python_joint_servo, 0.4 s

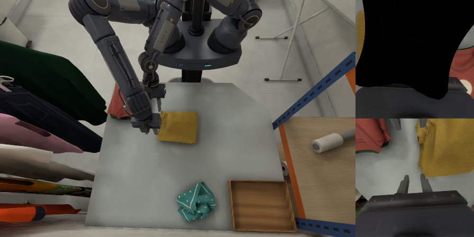R joints 17 48 23 90 -47 48 -146, 544 -204 68, 9 6 -99, 6 100 7, 31. L joints -72 73 -27 83 -12 34 64, 427 -196 66, 42 4 -90, -5 -100 -7, 31. Torso joints 535. Base. Camera 829 -65 817, -42 -3 -91, -3 100 -2
right.servo_j([0.288, 0.846, 0.393, 1.565, -0.819, 0.839, -2.550])
right.gripper.move(0.031)
left.servo_j([-1.258, 1.278, -0.478, 1.446, -0.206, 0.586, 1.111])
left.gripper.move(0.031)
torso.move(0.535)
base.move(0.000, 0.000, 0.000)

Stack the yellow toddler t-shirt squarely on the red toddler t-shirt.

right.servo_j([0.230, 0.837, 0.404, 1.556, -0.803, 0.877, -2.506])
right.gripper.move(0.034)
left.servo_j([-1.254, 1.198, -0.494, 1.540, -0.222, 0.559, 1.082])
left.gripper.move(0.034)
